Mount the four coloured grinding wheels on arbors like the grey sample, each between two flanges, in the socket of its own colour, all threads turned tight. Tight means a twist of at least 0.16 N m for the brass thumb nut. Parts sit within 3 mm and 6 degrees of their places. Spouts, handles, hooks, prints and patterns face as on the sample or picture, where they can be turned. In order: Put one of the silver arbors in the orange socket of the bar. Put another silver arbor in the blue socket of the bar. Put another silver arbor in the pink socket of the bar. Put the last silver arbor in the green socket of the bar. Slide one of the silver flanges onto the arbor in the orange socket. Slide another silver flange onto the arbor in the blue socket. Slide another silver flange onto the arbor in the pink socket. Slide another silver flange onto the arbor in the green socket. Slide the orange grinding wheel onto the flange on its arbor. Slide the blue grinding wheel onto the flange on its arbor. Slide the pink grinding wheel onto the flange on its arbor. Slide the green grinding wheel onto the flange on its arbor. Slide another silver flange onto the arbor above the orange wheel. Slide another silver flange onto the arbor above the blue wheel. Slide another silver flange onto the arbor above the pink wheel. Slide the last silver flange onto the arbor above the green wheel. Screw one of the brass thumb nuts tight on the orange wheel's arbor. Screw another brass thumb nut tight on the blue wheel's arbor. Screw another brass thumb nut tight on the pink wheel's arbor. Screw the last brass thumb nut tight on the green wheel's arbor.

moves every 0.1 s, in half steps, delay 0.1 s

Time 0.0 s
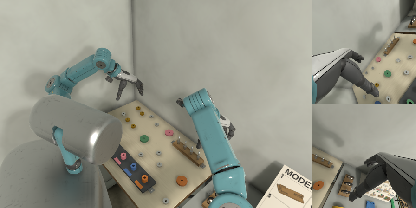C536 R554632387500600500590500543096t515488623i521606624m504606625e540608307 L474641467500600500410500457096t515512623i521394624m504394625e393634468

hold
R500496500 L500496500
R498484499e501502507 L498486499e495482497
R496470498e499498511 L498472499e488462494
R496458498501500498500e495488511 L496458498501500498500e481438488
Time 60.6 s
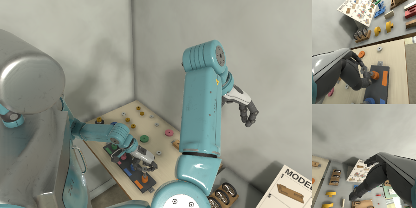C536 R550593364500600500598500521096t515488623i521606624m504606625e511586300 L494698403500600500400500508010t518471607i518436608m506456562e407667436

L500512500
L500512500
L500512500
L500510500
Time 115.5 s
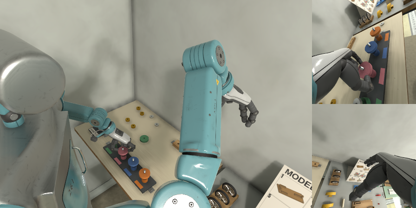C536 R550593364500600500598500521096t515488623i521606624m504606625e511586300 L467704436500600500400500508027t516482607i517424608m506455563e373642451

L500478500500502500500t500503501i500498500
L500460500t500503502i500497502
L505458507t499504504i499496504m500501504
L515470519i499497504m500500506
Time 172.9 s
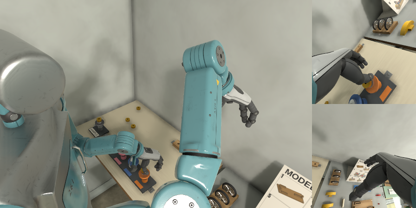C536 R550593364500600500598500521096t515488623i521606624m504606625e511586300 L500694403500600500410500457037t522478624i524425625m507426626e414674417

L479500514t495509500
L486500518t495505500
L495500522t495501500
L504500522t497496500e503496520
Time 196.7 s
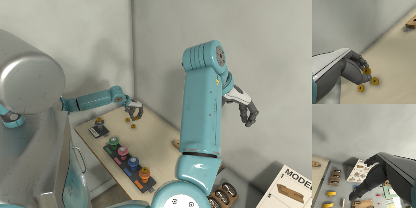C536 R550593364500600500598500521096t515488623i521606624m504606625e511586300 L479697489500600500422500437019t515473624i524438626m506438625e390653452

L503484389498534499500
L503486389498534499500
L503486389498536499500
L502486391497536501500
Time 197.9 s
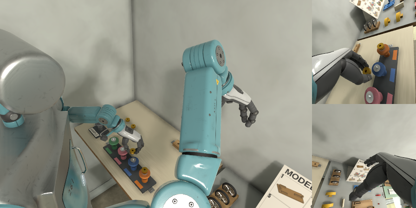C536 R550593364500600500598500521096t515488623i521606624m504606625e511586300 L480691423500600500400500505020t515472624i524438625m506438625e388656448

L501508471498510499500t501488497i499506498m500505498
Lt501490498i499505499
L500500500
L500500500
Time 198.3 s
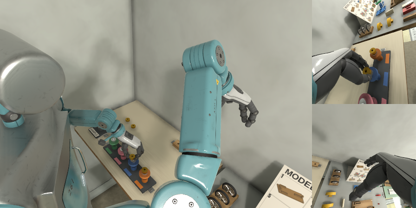C536 R550593364500600500598500521096t515488623i521606624m504606625e511586300 L480692419500600499400500509020t515473624i524438626m507437625e389657447

hold
L502500501
L504502502
L505504503
L504506502
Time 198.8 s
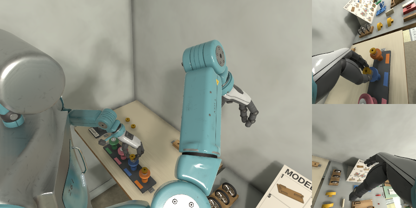C536 R550593364500600500598500521096t515488623i521606624m504606625e511586300 L480693419500600499400500509020t515473624i524438626m507437625e389657447

L500508500
L498508499
L500506500
hold
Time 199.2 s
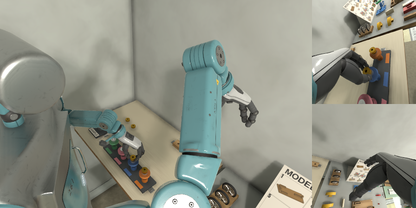C536 R550593364500600500598500521096t515488623i521606624m504606625e511586300 L480694419500600499400500509020t515473624i524438626m507437625e389657446

hold
Lt501488497i499506498m499505498
Lt501486497m499506498
L500502500500506500500t501486496i499507498
L500504500500540500500
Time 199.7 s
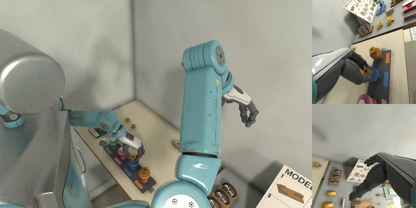C536 R550593364500600500598500521096t515488623i521606624m504606625e511586300 L481694419500600499400500509019t515472624i524438626m506438625e389657447

L498504499499576502500
L499504502499594502500
L501502503500590500500e556434571
L501502503500558500500
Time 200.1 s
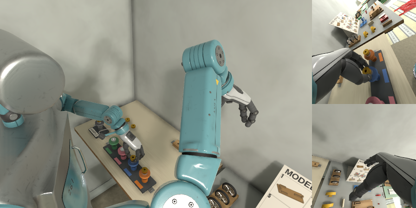C536 R550593364500600500598500521096t515488623i521606624m504606625e511586300 L481694419499600500418499558019t516472624i524438626m506437625e398642464

hold
hold
hold
hold
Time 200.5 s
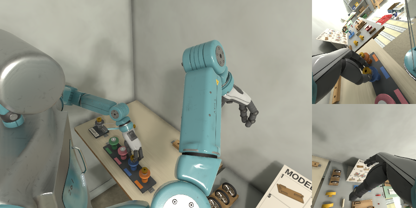C536 R550593364500600500598500521096t515488623i521606624m504606625e511586300 L481694419499600500429500571019t516472624i524438626m506438625e400641465

L501502498t500493499i499503499m500503499
L502502496t500499500i500500501m500501500
L504502493t500501500i500499500m500499500
L506502492t500501500i500498500m500498500
L508502488t500501499i500497499m500497500
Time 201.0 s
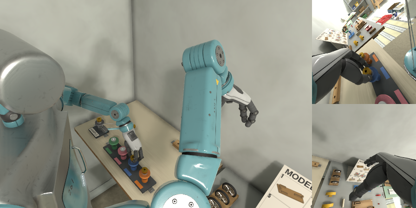C536 R550593364500600500598500521096t515488623i521606624m504606625e511586300 L481694418499600500429499571023t516475625i524437626m506437625e401642465

L510500489500498500500t500501499i500496500m500496500
L514500498498488499500t500505499i500489500m500491500
L521500506498474499500t500505500m500491500
L527500509500466500500
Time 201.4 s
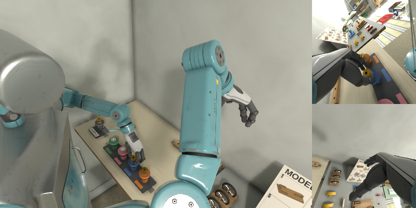C536 R550593364500600500598500521096t515488623i521606624m504606625e511586300 L483694417499600500425500567038t517483624i524430626m506430625e401645463

L526500507500466500500t498500500
L524500501500466500500
L522500496501466498500t499496499
L521498490501466498500t500493499
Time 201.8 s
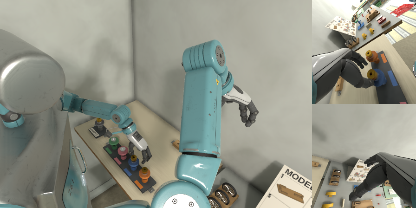C536 R550593364500600500598500521096t515488623i521606624m504606625e511586300 L488695419499600499411499546049t514489624i524425626m506426625e402651458

L518500487500466500500t502490499
L509500482498466499500t505489500
L498498477498466499500t508489500
L485500481500470500500t509493501i500501500
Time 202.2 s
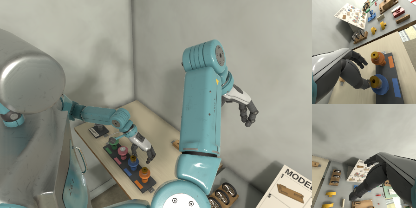C536 R550593364500600500598500521096t515488623i521606624m504606625e511586300 L491695417500600500403500524043t507483623i524425626m506426625e402658451

L477500484500474500500t513496501
L471502492499484502500t512503501
L469504500t508508501
L473504509t504510502
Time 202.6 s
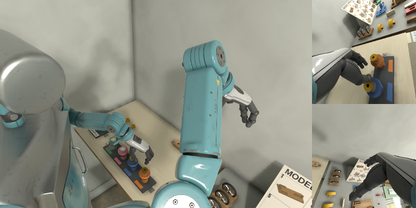C536 R550593364500600500598500521096t515488623i521606624m504606625e511586300 L487694415500600499400500509032t520473623i524426626m506426625e397659447

L479502514t499509501
L488500519t495503500
L494500520t494501500
L502502521t495499500
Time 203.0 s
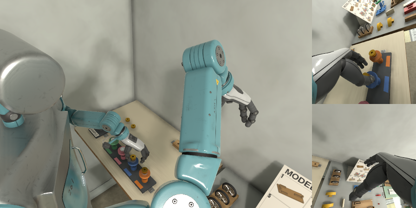C536 R550593364500600500598500521096t515488623i521606624m504606625e511586300 L483694418499600499400499509041t519482624i524426626m506426625e393656449

L511502522t495499500
L518500518t494497500
L523500512
L528500503501500498500t496494499
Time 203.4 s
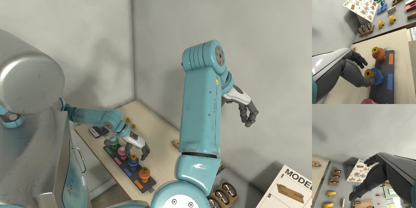C536 R550593364500600500598500521096t515488623i521606624m504606625e511586300 L485695421499600499400499509045t515486625i524426626m506426625e395656451

L528500494t498492499
L524500483t501491499
L519500476
L508500471t506493500
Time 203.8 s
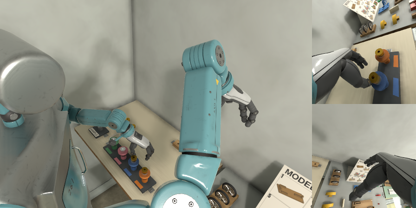C536 R550593364500600500598500521096t515488623i521606624m504606625e511586300 L490695420500600499400500509042t508483624i524426626m506426625e400658449

L494500468t509494500
L481500472t510498501
L473502482t511503501
L471504492t508508502
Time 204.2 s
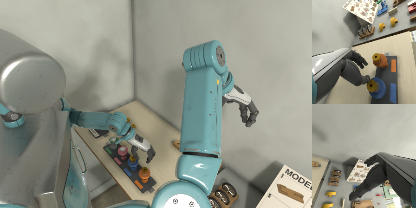C536 R550593364500600500598500521096t515488623i521606624m504606625e511586300 L489694416500600499400500510029t514470623i524426626m506426625e399660447

L472504502t505511502
L475504510t501512502
L481504515t498512501
L490502520t496509500
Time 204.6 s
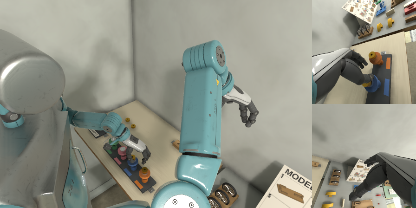C536 R550593364500600500598500521096t515488623i521606624m504606625e511586300 L484695416500600499400500509039t522480625i524426626m506426625e394657448

L498500521t495501500
L507500522t496497500
L513500518t497496500
L520500513
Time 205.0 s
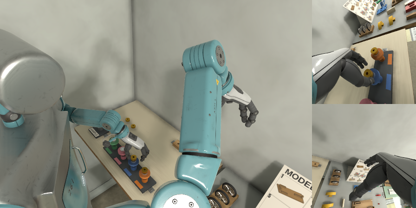C536 R550593364500600500598500521096t515488623i521606624m504606625e511586300 L484695420500600499400500509044t517485625i524426626m506426625e394655451

L525500508t497495499
L528500498t498492499
L528500490t499490499
L522500480t502489499
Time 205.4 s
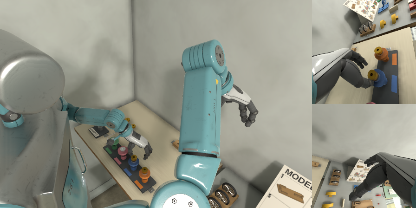C536 R550593364500600500598500521096t515488623i521606624m504606625e511586300 L489695422499600499400500509045t511486624i524426626m506426625e399657451

L515500472t505490499
L501500467t507492499
L487500469t508496500
L476500477t508501501
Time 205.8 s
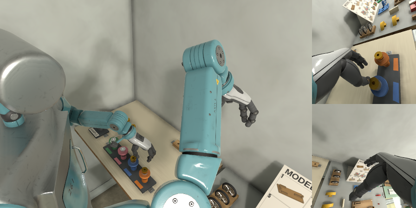C536 R550593364500600500598500521096t515488623i521606624m504606625e511586300 L491695417500600499400500510031t511472622i524426626m506426625e401659448

L473502486t507506502
L472504497t505509502
L475504505t502511502
L478504513t499512502
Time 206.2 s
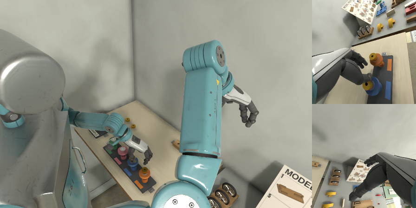C536 R550593364500600500598500521096t515488623i521606624m504606625e511586300 L486695415500600499400500509032t521473623i524426626m506426625e396658448

L484502519t496511501
L493500523t495508501
L501500525t493506500
Lt495502500
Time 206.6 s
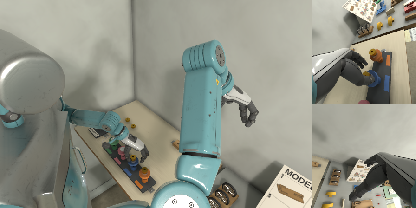C536 R550593364500600500598500521096t515488623i521606624m504606625e511586300 L483695419500600499400500509044t518485625i524426626m506426625e393655451

L502500505t495499499
Lt498496499
Lt500495499
Lt501496500
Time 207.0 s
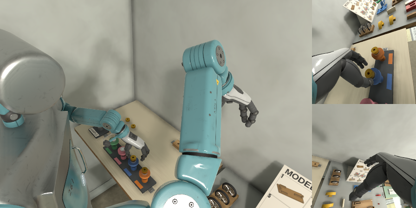C536 R550593364500600500598500521096t515488623i521606624m504606625e511586300 L484695420500600499400500509043t514484624i524426626m506426625e393655451

hold
L504500502t501498500
L510500507
L517502511t501498500
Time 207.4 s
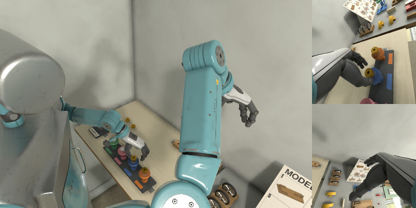C536 R550593364500600500598500521096t515488623i521606624m504606625e511586300 L484695421500600499400500509041t515483624i524426626m506426625e394655451

L523500507t501497500
L525500499t501495500
L527500491t502493500
L523500481t503491500
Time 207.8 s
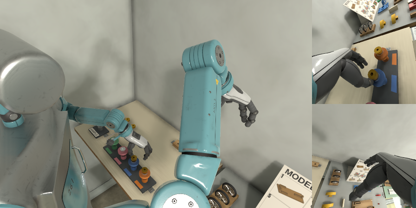C536 R550593364500600500598500521096t515488623i521606624m504606625e511586300 L488695422500600499400500509045t512486625i524426626m506426625e398656451

L516500472t505490499
L503500468t507492499
L490500468t510495500
L479502476
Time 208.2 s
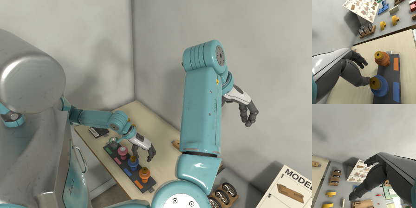C536 R550593364500600500598500521096t515488623i521606624m504606625e511586300 L491695418500600499400500510032t512473623i524426626m506426625e401659448

L472504485t507505501
L471504496t504508501
L473502504t501510501
L478502511t498511501
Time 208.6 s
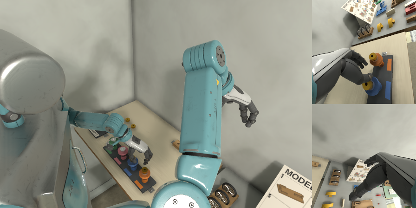C536 R550593364500600500598500521096t515488623i521606624m504606625e511586300 L486695415500600499400500509032t521474623i524426626m506426625e396658448

L484502519t496509501
L491500522t496504501
L502500523t495501500
L510500521t496499500
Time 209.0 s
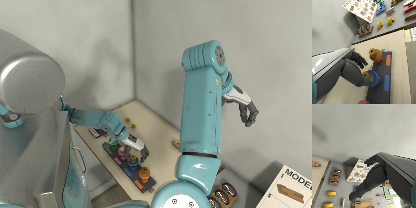C536 R550593364500600500598500521096t515488623i521606624m504606625e511586300 L483695419500600499400500509043t518484625i524426626m506426625e393655451

L516500517t496498500
L516500513t496496500
L512500506t496494499
Lt498492499
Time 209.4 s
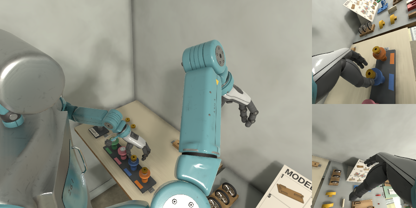C536 R550593364500600500598500521096t515488623i521606624m504606625e511586300 L486695422500600499400500509046t515487625i524426626m506426625e395655452

Lt499491499
Lt501492499
Lt502492499
Lt502492499
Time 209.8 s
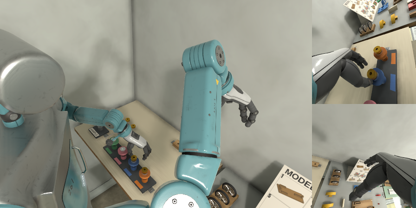C536 R550593364500600500598500521096t515488623i521606624m504606625e511586300 L486695422500600499400500509042t512483624i524426626m506426625e395655452

L505500498t503493499
L511500497t503493500
L514498494
L514498491t504494500
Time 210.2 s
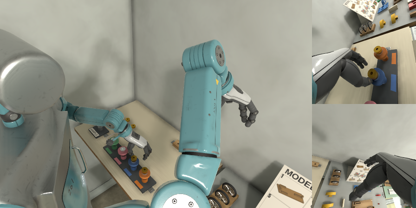C536 R550593364500600500598500521096t515488623i521606624m504606625e511586300 L487695422500600499400500509040t512481624i524426626m506426625e397655452

L512500490
L513500488t506494499
L513500488
L509500487t507496500
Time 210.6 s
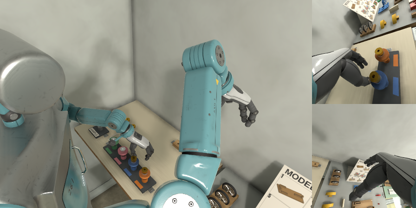C536 R550593364500600500598500521096t515488623i521606624m504606625e511586300 L490695421500600499400500510037t512478624i524426626m506426625e399657451

L506500485t507498500
L503500481t507500500
L501500480t507502501
L498502481t507505501
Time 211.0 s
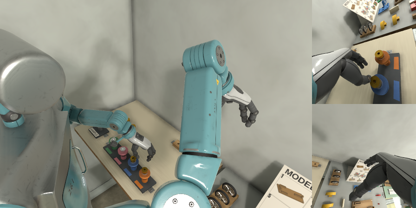C536 R550593364500600500598500521096t515488623i521606624m504606625e511586300 L491695419500600499400500510032t515473623i524426626m506426625e401658450

L494502486t505507501
L488502487t503508501
L488502489t501509501
L488502489t500510501
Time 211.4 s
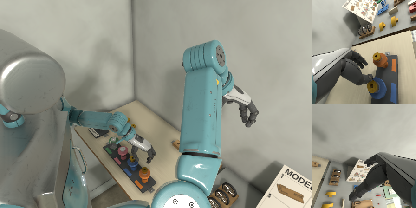C536 R550593364500600500598500521096t515488623i521606624m504606625e511586300 L490695417500600499400500509033t519474624i524426626m506426625e400659449

L485504490t499511501
L483504494t498512501
L483504498t496512501
L486502502t495510501
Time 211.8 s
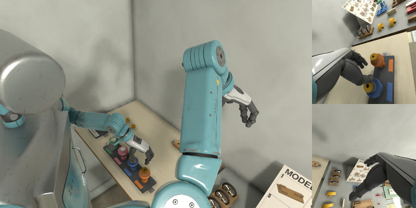C536 R550593364500600500598500521096t515488623i521606624m504606625e511586300 L488695415500600499400500509038t521479624i524426626m506426625e398659448

L487502504t494508500
L487502504t494505500
L488502505t493503500
L489500508t493501500
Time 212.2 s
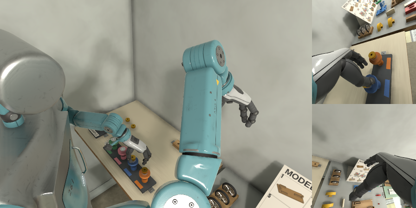C536 R550593364500600500598500521096t515488623i521606624m504606625e511586300 L485695415500600499400500509045t518486625i524426626m506426625e396658449

L493500510t495498499
L493500510t497496499
L495500511t499495499
L498500513t499495500
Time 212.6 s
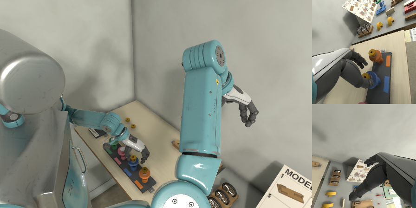C536 R550593364500600500598500521096t515488623i521606624m504606625e511586300 L484695417500600499400500509045t513486624i524426626m506426625e394656450

L503500513t500495500
L504500513t499495500
L507500513t499494500
L510500512
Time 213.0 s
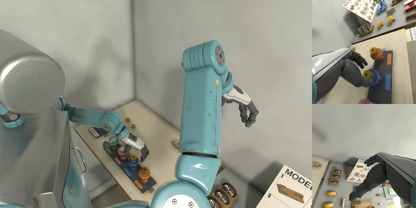C536 R550593364500600500598500521096t515488623i521606624m504606625e511586300 L484695420500600499400500509043t514484625i524426626m506426625e393655452

L512500508t499494499
L512500506t499493499
L513500505t500492499
L514500503t501491499
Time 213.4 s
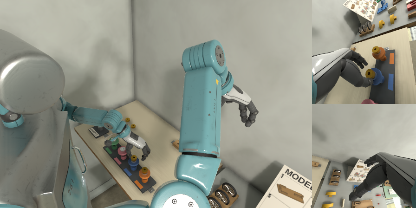C536 R550593364500600500598500521096t515488623i521606624m504606625e511586300 L485695421500600499400500509043t513484625i524426626m506426625e395655452

L516500499t502491499
L515500497t503491499
L515500492t504490499
L514500489
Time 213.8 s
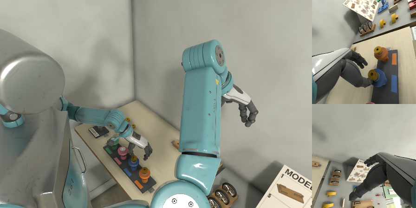C536 R550593364500600500598500521096t515488623i521606624m504606625e511586300 L488696422499600500400499509043t512484624i524426626m506426625e397656452

L517498489t506488499
L515498488t507486498
L513500484t508484498
L512500481t510481498
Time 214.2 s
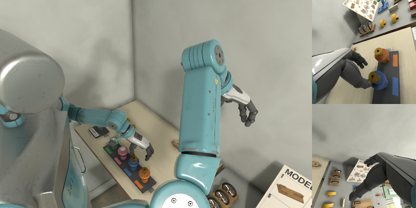C536 R550593364500600500598500521096t515488623i521606624m504606625e511586300 L489696421499600500400499510047t510488624i524426626m506426625e399657451

L500500500500500500500t512479498
Lt514477498
L503500499t513478497
Lt511479497
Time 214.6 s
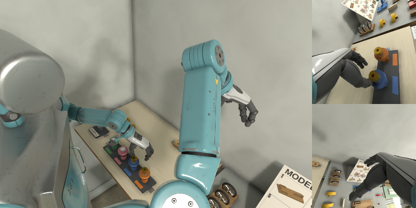C536 R550593364500600500598500521096t515488623i521606624m504606625e511586300 L488696422498600501401498510043t513484624i524426626m506426625e399656452

hold
Lt511479496
Lt511479496
L510496498t511478496
